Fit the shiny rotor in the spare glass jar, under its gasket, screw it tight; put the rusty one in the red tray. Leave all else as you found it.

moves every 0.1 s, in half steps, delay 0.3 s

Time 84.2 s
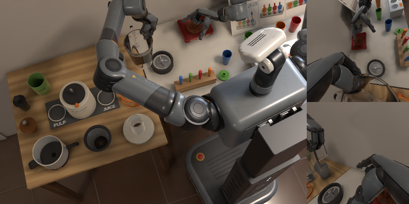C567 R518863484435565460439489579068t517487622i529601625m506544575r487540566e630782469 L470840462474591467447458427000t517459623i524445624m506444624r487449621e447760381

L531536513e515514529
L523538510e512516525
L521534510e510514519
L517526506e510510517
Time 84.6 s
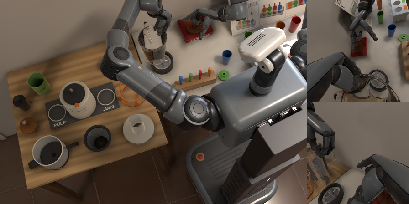C567 R518863484435564459439489579068t517487622i529601625m506544575r487540566e630782469 L483846469474591467447458426000t517459623i524445624m506444624r487449621e452762391

L512516503e507506511
L506506501e505502506
Le502498502
hold
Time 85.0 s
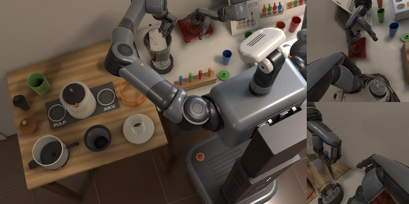C567 R517863484435564459439489579068t517487622i529601625m506544575r487540566e630782469 L487854471474591467447458427000t517459623i524445624m506444624r487449621e454765395

hold
hold
hold
L504494502
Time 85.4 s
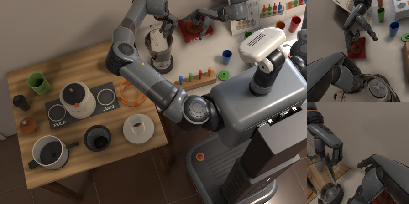C567 R517863484435564459439489579068t517487622i529601625m506544575r487540566e630782469 L487855471474591468447459426000t517459623i524445624m506444624r487449621e454766396

hold
hold
hold
hold
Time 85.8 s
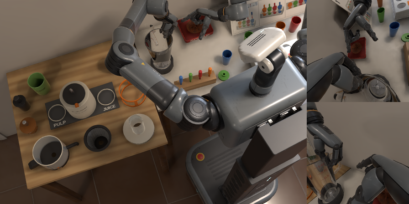C567 R517863484435564459439489579068t517487622i529601625m506544575r487540566e630782469 L488855471474591467447458426000t517459623i524445624m506444624r487449621e454766396

hold
hold
L502494500
hold
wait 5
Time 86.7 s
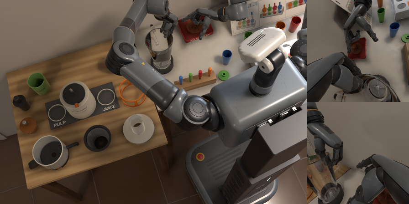C567 R517863484435564459439489579068t517487622i529601625m506544575r487540566e630782469 L488855471474591467447458426000t517459623i524445624m506444624r487449621e454766396

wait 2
L500500498
L500504498500500502500
L500510496
L500514496
L500516498
L500514500
L500510500
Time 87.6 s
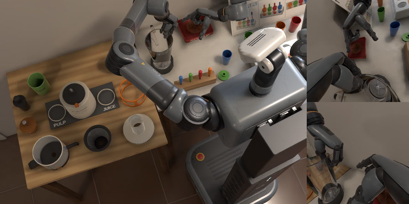C567 R517863484435564459439489579069t517487622i529601625m506544575r487540566e630782469 L488856471474591468447459426000t517459623i524445624m506444624r487449621e454766396

L500504500
L502500500
hold
hold
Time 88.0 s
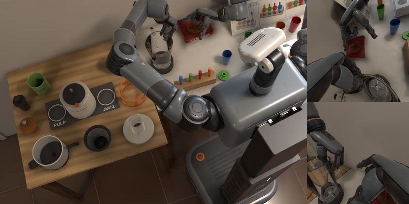C567 R517863484435564459439489579069t517487622i529601625m506544575r487540566e630782469 L488860471474591468447459426000t517459623i524445624m506444624r487449621e454768397

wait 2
Lt501492496i500504497m500496499r499493500
Lt496518500i501493500m500492499
Lt494528502i501491501m500492500r499491501
Lt493536502i501489502m500490501r499489502
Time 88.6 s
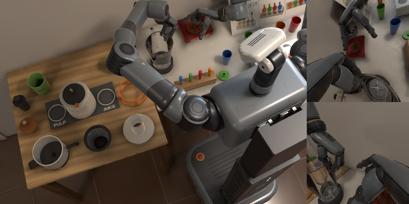C567 R517863484435564459439489579069t517487622i529601625m506544575r487540566e630782469 L488861471474591468447459426000t517459623i524445624m506444624r487449621e454769397

L500504498500500500500t495528500i501486502m500488502r499488502
Lt497518499i501486502m500488502r499489501
Lt498512499i501486501m500487502r499489501
Lt499508499i501486500m500487501r499489500
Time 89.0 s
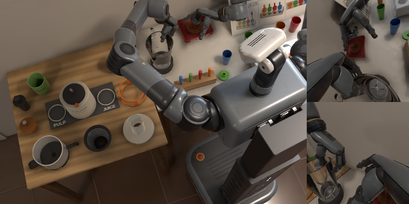C567 R518863484435564459439489579069t517487622i529602625m506544575r487540566e630782469 L488860471473591468447458426032t512484625i525435625m506435623r486438622e455768398

Lt499504499i501488499m500488500r499489500
Li501488498m500489499r499489499
Lm500491499r499489499
Lr499489498
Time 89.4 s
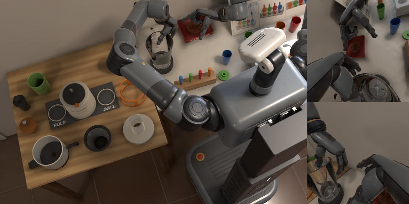C567 R517863484435564459439489579069t517487622i529602625m506544575r487540566e630782469 L488861471474591468447459426069t508504623i527418626m506419626r485424623e454768397

Li500499500
hold
hold
hold
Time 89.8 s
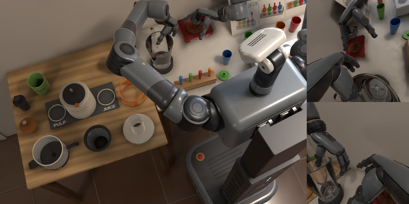C567 R518863484435564459439489579069t517487622i529602625m506544575r487540566e630782469 L488861471474591468447459426082t508505623i528406624m506407625r484410622e454768397

Rt500497499i501508497m500501505r500500501
Rt500489495i502517492m500510522r500501513
Rt500482490i502522487m500545539r499526542
Rt500480486i502520486m500577529r495562545
Rt500486489i502514488m500575508r493587520
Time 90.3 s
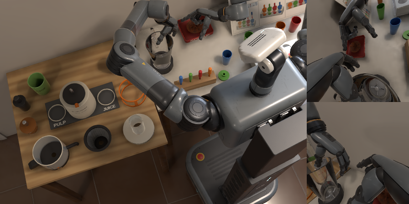C567 R518863484435564459439489579072t517486621i529605624m506545578r487540567e630782469 L488861471474591468447459426082t508505623i528406625m506406625r483406621e454768397

Ri501508492
hold
Rr499510494
L500498498t509501501i501495500m500494500r500495500
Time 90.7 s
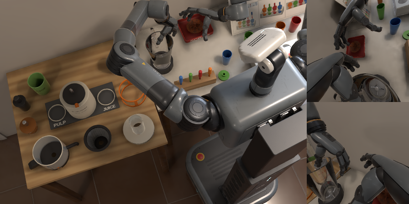C567 R518863484435564459439489579096t516465608i532628609m506622612r481612613e630782469 L488861471474591468447459426082t508505623i528406625m506406625r483406621e454768397

Rr500502499 L500492498t509506500i501491500m500488500r499489500
L500482500t507511497i501485497m500484498r499487498
L500470500t502515493i502484493m500483494r499485495
L500460498502500500500t500518492i502486492m500484491r499488494
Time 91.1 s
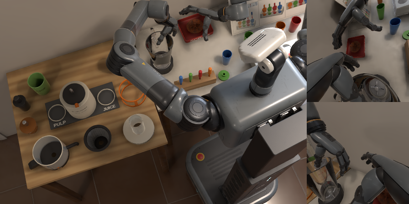C567 R518863484435564459439489579096t516464607i532630606m506631608r480630604e630782469 L488861471474591468447459426087t512506623i528403625m506403625r483403621e454768397

L497458494504500498500t500516490i502484490m500485490r499487492
L493462489507500493500i502487491m500489493r499491494
L486474477515500486500i501489492m500494496r499490493
L477484470524498482500t501501498i501493494
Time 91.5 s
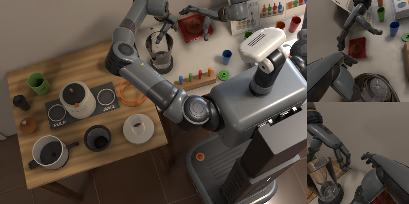C567 R518863484435564459439489579096t516464607i532630606m506631607r479631604e630782469 L488854471474591469447460426096t516524617i530387620m506382618r481386616e454765396

L472492463528498477500i501495495
L472496461528498475500i501495494
L477498466524498480500
L481500474521498484500
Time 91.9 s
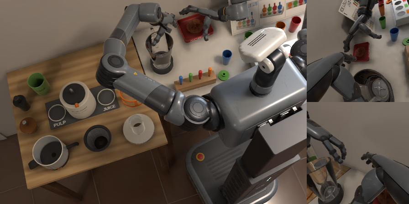C567 R518863484435564459439489579096t516464607i532630606m506631607r479631604e630782469 L485849466484597482444476421096t517532610i531377615m506374612r480374608e447764384

L488504485513500489500i500501500
L493512493505500493500i500502501
L498520498
L500526500
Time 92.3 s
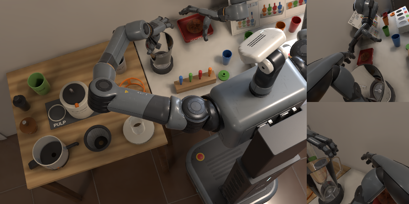C567 R517863484435564459439489579096t516464607i532630606m506631607r479631604e630782469 L480849460498600499443498418096t517532610i531373610m506374612r480374608e439769366

L500524500
L500516500
L500508498
hold
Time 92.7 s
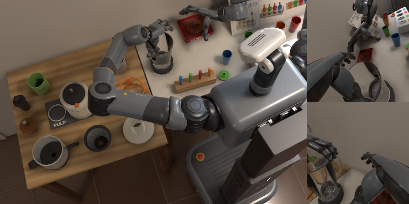C567 R517863484435564459439489579096t516464607i532630606m506631607r479631604e630782469 L480853460500600500443500418096t517532610i531375611m506374612r480374608e438772364

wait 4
L500500502
hold
L500500500
hold
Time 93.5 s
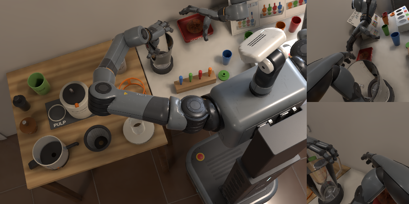C567 R518863484435564459439489579096t516464607i532630606m506631607r479631604e630782469 L480855459500600500443500418096t517532610i531375611m506374612r480374608e438773364

hold
Lt500498504i499505505m500505506r501505505
Lt501489508i499511506m500512505r501514507
Lt502481511i498514507m500514505r501514507
Lt502482508i498515506m500514504r501515506
Lt503473509i498515505m500511504r501515504
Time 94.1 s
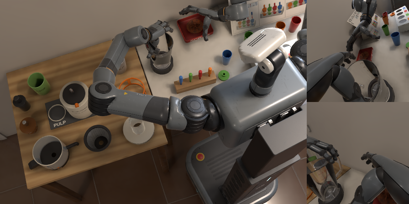C567 R518863484435564459439489579096t516464607i532630606m506631607r479631604e630782469 L480855460500600500443500418096t517532611i531376612m506375613r480375609e438773365

Lt504465509i498515504m500511504r501515503
Lt504464509m500512503r501515502
Lt501466508i498515504r501515502
Lt499468508i498516505
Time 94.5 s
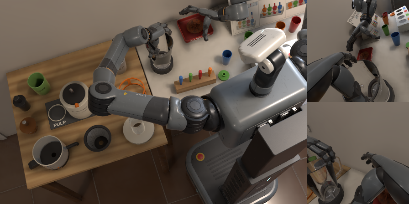C567 R517862484435564459439489579096t516464607i532630606m506631607r479631604e630782469 L480854460500600500443500418096t519521618i530387618m506387619r482394618e438773365

Lt498468508
Lt497467508r501512501
hold
L498504498
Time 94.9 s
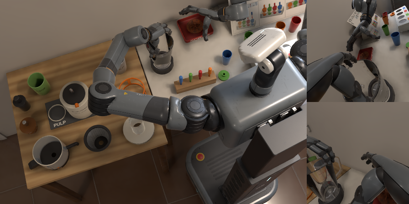C567 R517863484435564459439489579096t516464607i532630606m506631607r479631604e630782469 L480854460500600500442500418096t522520619i530387618m506388620r482398618e438773365

L498516500
L500526500500504500500
L500526500500516500500
L498526500498534500500
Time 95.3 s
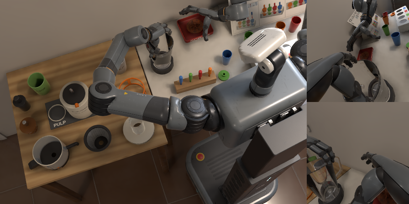C567 R518863484435564459439489579096t516464607i532630606m506631607r479631604e630782469 L480854460500600500443500418096t521521619i530388618m506389620r482399618e438773365

L498526500498560500500
L500526498498582500500
L500526498500596500500
L502526498500604500500
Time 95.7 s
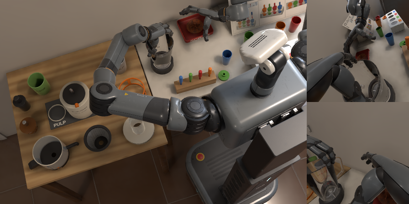C567 R518862483435564460439488579096t516464607i532630606m506631607r479631604e630782469 L480855460499600501430500429096t520522618i530388618m506389620r482399618e438776366

L502524498498606500500e535528589
L502524496498606500500e543516590
L504524496498606502500
L503524494498606502500
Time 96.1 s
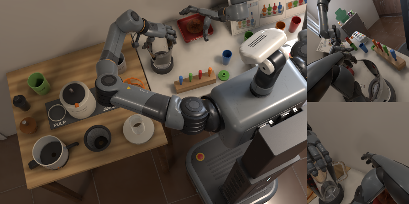C567 R518862484435565460439488579096t516464607i532630606m506631607r479631604e630782469 L480855460500600502400500492096t519522618i530389618m506389620r482399618e441784377

L501524494498606502500
L501524494498608502500
L501524494498608502500
L501524492498606504500
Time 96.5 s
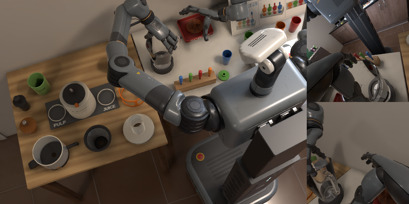C567 R518862484435564459439488579096t516464607i532630606m506631607r479631604e630782469 L481855460501600501423500564096t519522618i530389619m506390620r483399618e450785395

L501522492498606504500
L499522492498606502500
L497522494498606502500
L497522494498606502500e511462505
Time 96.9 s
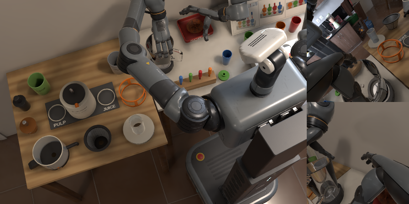C567 R518862484435564459439488579096t516464607i532630606m506631607r479631604e630782469 L481856460500600502490498600096t519523617i530390619m506391620r483400618e460782405

L495522494498606502500
L495522494498606502500
L495522494496606504500
L494522497496606504500
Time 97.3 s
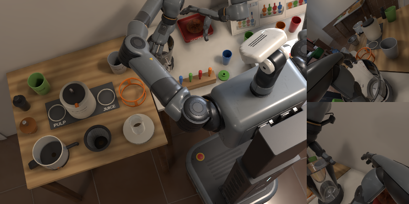C567 R518862484435564459439488579096t516464607i532630606m506631607r479631604e630782469 L481856459501600502563498578096t520523617i530390619m506391620r483400618e463774407

L494522497498606504500
L494522497498606504500
L494522497498606504500e469472449
L492522499498604504500e468476443
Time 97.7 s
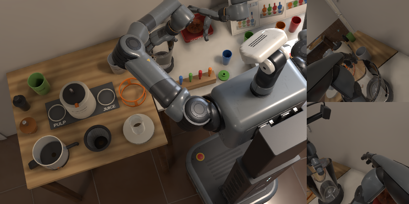C567 R518862484435564459439488579096t516464607i532630606m506631607r479631604e630782469 L481856459501600501599499511096t520523617i530390619m506391621r483401618e459765402

L494522499501600506500e468486441
L494522499501592506500e470494445
L494522499500570504500e480498460
L494520499502546504500
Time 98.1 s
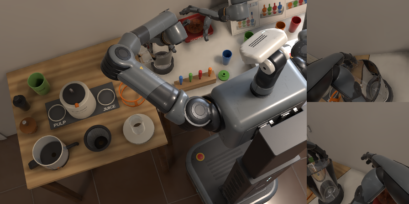C567 R518862484435564459439488579096t516464607i532630606m506631607r479631604e630782469 L480856459502600500579498438096t520523617i530390619m506391621r483401618e452758389

L494520499502524504500
hold
L494520497504502504500
hold
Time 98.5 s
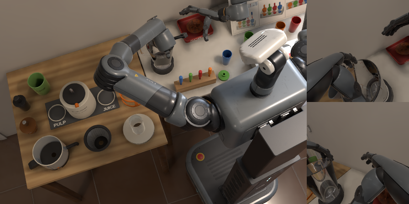C567 R518862484435564459439488579096t516464607i532630606m506631607r479631604e630782469 L480856459502600499543498410096t520523617i530390619m506391621r483400618e448756379

hold
L494516499t499473509i499509503m500507501r501507501
L496510498t499491504i500503501m500502501r500502500
L498504498t500501500i500499500m500499500r500499500
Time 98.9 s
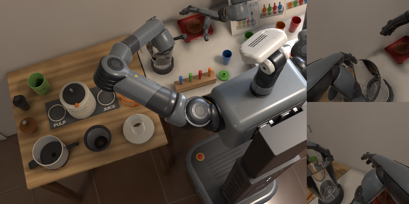C567 R518862484435564459439488579096t516464607i532630606m506631607r479631604e630782469 L480856459501600499542498409096t520523617i530390619m506391621r483400618e447756378

L500500498t500501498i500499499m500499499r500499500
L500498498t500501496i500498498m500498498r500498500
L502496498t500502496i500498498m500497498r500498500
L502494498502498502500t499506495i501494496m500493495r500496500
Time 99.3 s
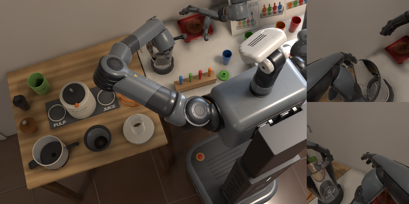C567 R518863484435564459439489579096t516464607i532630606m506631607r479631604e630782469 L480856459501600499542499409096t520525617i530388618m506390621r483399618e447756378

L502488502500494500500t497512492i501491495m500488493r500495502
L504484502500476500500t497510491i501490495m500488493r499489499
L506482499500456500500t497506494i501494497m500493497r499487496
L506486499500428500500m500497499r499490494
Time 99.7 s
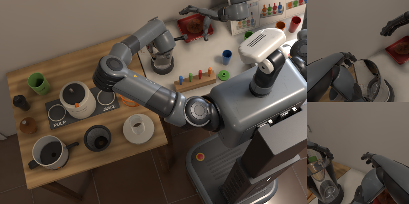C567 R517862484435564459439489579096t516464607i532630606m506631607r479631604e630782469 L480855459500600500543500410096t520524617i530384615m506384617r482395618e447756378

L502490500500404500500t499502499r499490492e539502573
L502496500498390500500r499492494e546510582
L502498502498386500500r499493495
L502502500498384500500r500497498
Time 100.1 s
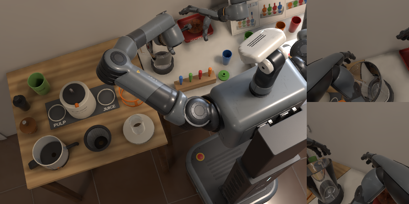C567 R517862484435565459439489579096t516464607i532630606m506631607r479631604e630782469 L481852459501600501576500434096t517531610i531376611m506374612r481382614e450755383

L502502498498386500500i500499500
L502502498498384498500
L500500498498384498500
L500500500498386498500
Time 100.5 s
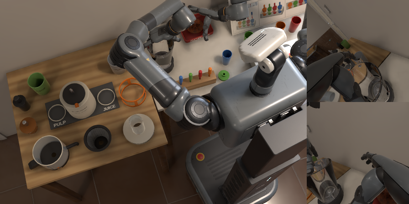C567 R518863484435564459439489579096t516464607i532630606m506631607r479631604e630782469 L481852459500600501599500513096t517532610i531376611m506374612r480374608e459759399

L500502500500386498500
L500502500500386500500e496540504
L498500498500384500500
L498500498500386498500
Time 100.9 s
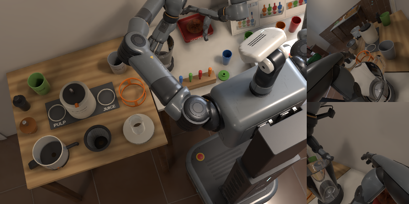C567 R518863484435564459439489579096t516464607i532630606m506631607r479631604e630782469 L482851459500600500554500584096t517532610i531375611m506374612r480374609e463770407

L498500498500386498500
L498500500500386498500
L498500500500384498500
L498500498502384498500e440500421
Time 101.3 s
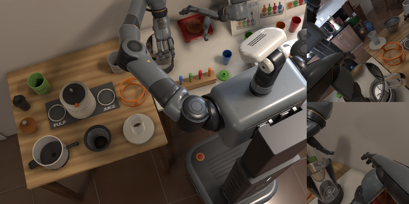C567 R518863484435564459439489579096t516464607i532630606m506631607r479631604e630782469 L482852459499600500472500596096t517532610i531375611m506374612r480374609e460778405

L498500498502384498500
L500498498502384498500
L500500498502386498500
L500500498502386498500
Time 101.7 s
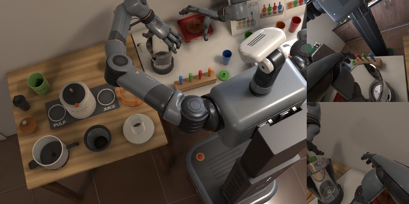C567 R517863484435564459439489579096t516464607i532630606m506631607r479631604e630782469 L481852459499600500409499541096t517532610i531375611m506374612r480374609e449781393

L500504498502388498500
L502510500502404500500
L502516500502426500500e499464472
L502518500502456500500
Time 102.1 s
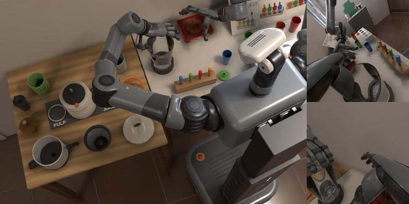C567 R517863484435564459439489579096t516464607i532630606m506631607r479631604e630782469 L481852458500600499410499457096t517532610i531375611m506374612r480374609e440778374

L502514500502480500500
L500508500
hold
L500500500
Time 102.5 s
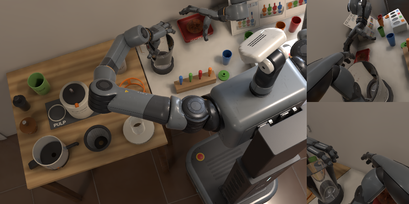C567 R518863484435564459439489579096t516464607i532630606m506631607r479631604e630782469 L482855458500600500438500421096t517532610i531375611m506374612r480374609e439771366

hold
hold
hold
Lt500498503i499505505m500505506r501505505
Lt501490508i499512506m500511505r501514507
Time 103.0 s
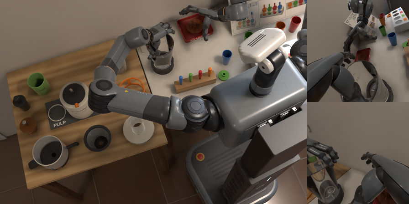C567 R518863484435564459439489579096t516464607i532630606m506631607r479631604e630782469 L482856459500600500440500420096t517532610i531375611m506374612r480374609e439771366

Lt502483511i498514507m500513505r501514506
Lt502484509i498515506m500514504r501515505
Lt503470509i498515504m500511504r501515504
Lt504461508i498515504m500510504r501515503
Lt504461507m500511504r501515502
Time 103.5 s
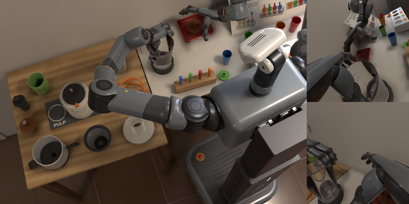C567 R518863484435564459439489579096t516464607i532630606m506631607r479631604e630782469 L482856459500600500439500420096t518524617i530385617m506384617r481386615e439771366

Lt503461506r501515502
Lt502461506
Lt501462506
Lt500463506i498515505m500511502
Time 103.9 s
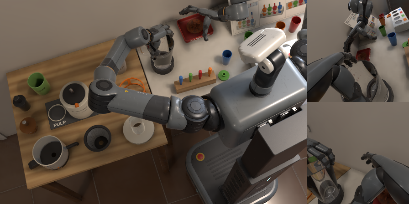C567 R517863484435564459439489579096t516464607i532630606m506631607r479631604e630782469 L481856459500600500439500421096t521518620i530388618m506387620r482395617e439771366

hold
L502502500
L500512500
L500522500500502500500
L500522500498516500500
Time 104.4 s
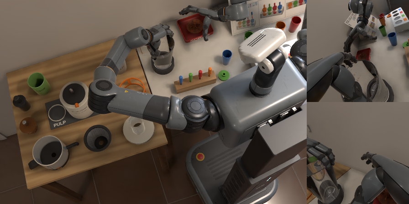C567 R517863484435564459439489579096t516464607i532630606m506631607r479631604e630782469 L481856459500600501439501420096t523517620i530387618m506387620r482396618e439771366

L500522500496534500500
L498522498498562502500
L498522498498586502500
L498522498498600502500
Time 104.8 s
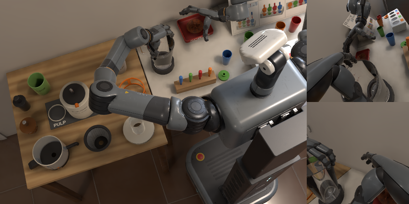C567 R518862483435564460439488579096t516464607i532630606m506631607r479631604e630782469 L482856459500600501434501425096t523518620i530388618m506388620r482396618e439773366

L500522500498606502500
L500522500498610502500
L500522500498610502500
L500522500498610502500e555514593
